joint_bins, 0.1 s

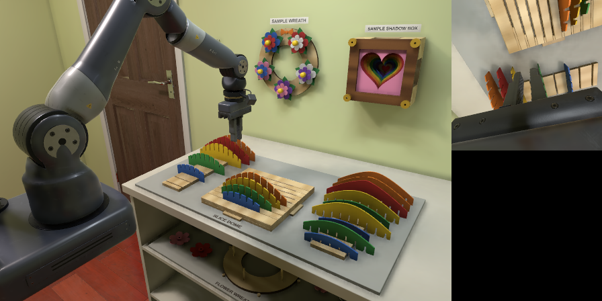R joints 5 50 70 0 60 85, 592 -50 151, -1 0 -100, -100 0 1, 14. Torso joints 575. Base. Camera -189 -678 518, 70 61 -38, 64 -77 -5

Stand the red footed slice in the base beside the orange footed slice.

121 135 116 128 133 135 33 128 128 128 128
